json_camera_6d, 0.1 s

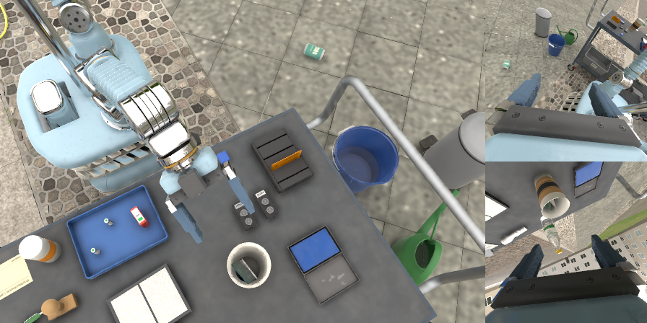R -35 101 601, 49 81 31, 86 -50 -7, 94. L -356 -859 1089, 63 72 29, -56 68 -48, 94. Camera 1640, 1 -38 -93
{"right": {"position": [-0.035, 0.101, 0.601], "rotation": [-0.098, -0.306, 0.947, 0.865, -0.497, -0.071], "gripper": 0.094}, "left": {"position": [-0.356, -0.859, 1.089], "rotation": [0.543, -0.135, -0.828, -0.559, 0.678, -0.477], "gripper": 0.094}}

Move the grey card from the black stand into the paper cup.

{"right": {"position": [-0.037, 0.095, 0.595], "rotation": [-0.069, -0.303, 0.950, 0.867, -0.489, -0.094], "gripper": 0.094}, "left": {"position": [-0.356, -0.859, 1.089], "rotation": [0.543, -0.136, -0.829, -0.559, 0.678, -0.477], "gripper": 0.094}}
